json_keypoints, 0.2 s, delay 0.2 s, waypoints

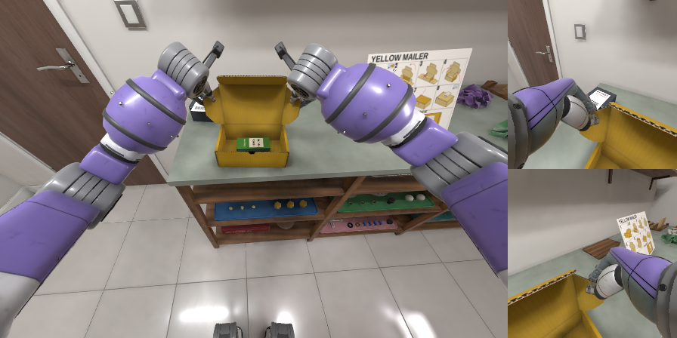R 669 -128 1050, 51 28 -81, 59 -80 10, 0, tips 15 41 124, 20 53 125, 3 53 124, -12 52 122. L 678 137 1050, 49 -32 -81, -65 -75 -9, 0, tips 15 -41 124, 22 -52 126, 5 -53 124, -13 -53 122. Base. Head 0 50. Camera 161 0 1316, 64 0 -77, 0 -100 0
{"right": {"points": [607.9, -161.4, 1147.6, 663.2, -120.1, 1049.0, 675.0, -136.1, 1050.9], "thumb": [15.2, 41.2, 123.8], "index": [20.5, 52.7, 125.5], "middle": [3.2, 52.8, 124.4], "ring": [-11.8, 52.3, 121.8]}, "left": {"points": [619.9, 175.9, 1147.6, 671.6, 129.7, 1049.2, 684.7, 144.7, 1051.0], "thumb": [15.4, -40.8, 123.6], "index": [21.7, -52.1, 125.5], "middle": [4.9, -52.8, 124.2], "ring": [-12.8, -52.8, 122.0]}, "base": [0.0, 0.0, 0.000], "head": [0.000, 0.874]}

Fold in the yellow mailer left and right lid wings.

{"right": {"points": [607.2, -156.7, 1146.6, 661.3, -108.5, 1050.4, 670.2, -127.3, 1048.2], "thumb": [20.3, 79.4, 101.8], "index": [19.1, 29.1, 112.8], "middle": [4.9, 43.2, 119.0], "ring": [-11.1, 44.3, 118.0]}, "left": {"points": [610.9, 166.4, 1147.5, 663.6, 116.8, 1051.3, 672.7, 134.5, 1049.2], "thumb": [20.8, -78.4, 100.8], "index": [18.4, -27.9, 112.6], "middle": [4.9, -43.8, 120.2], "ring": [-11.8, -44.8, 118.0]}, "base": [0.3, 0.0, 0.000], "head": [-0.005, 0.871]}
